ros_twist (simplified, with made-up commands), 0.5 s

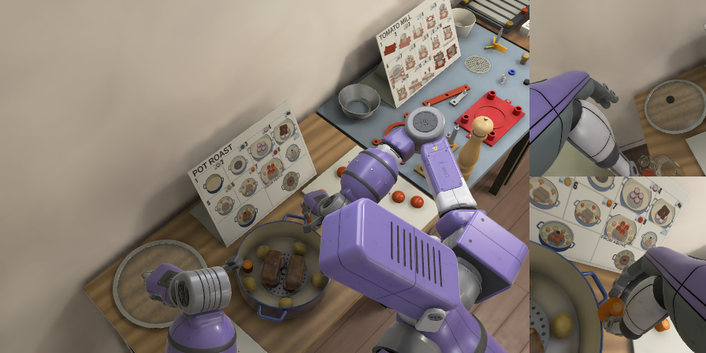R 466 -187 870, 0 0 -100, 82 -57 0, 23, tips 15 28 124, 24 66 125, 7 66 126, -10 43 56. L 499 275 1168, 0 0 -100, -100 0 0, 96, tips 15 12 123, 23 -106 124, 6 -106 125, -10 -40 67. Base. Camera 86 533 2196, 35 -47 -81, -81 -59 -1

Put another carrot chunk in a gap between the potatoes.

right_twist: {linear: {x: -0.007, y: 0.227, z: -0.013}, angular: {x: 0.01, y: 0.00, z: 0.63}}
right_gripper: {position: 0.008}
right_thumb: {thumb_x: 0.000, thumb_y: 0.000, thumb_z: 0.000}
right_index: {index_x: 0.000, index_y: 0.000, index_z: 0.000}
right_middle: {middle_x: 0.000, middle_y: 0.000, middle_z: 0.000}
right_ring: {ring_x: 0.000, ring_y: 0.000, ring_z: 0.000}
left_twist: {linear: {x: 0.000, y: 0.000, z: 0.000}, angular: {x: 0.00, y: 0.00, z: 0.00}}
left_gripper: {position: 0.096}
left_thumb: {thumb_x: 0.000, thumb_y: 0.000, thumb_z: 0.000}
left_index: {index_x: 0.000, index_y: 0.000, index_z: 0.000}
left_middle: {middle_x: 0.000, middle_y: 0.000, middle_z: 0.000}
left_ring: {ring_x: 0.000, ring_y: 0.000, ring_z: 0.000}
cmd_vel: {linear: {x: 0.000, y: 0.000}, angular: {z: 0.000}}
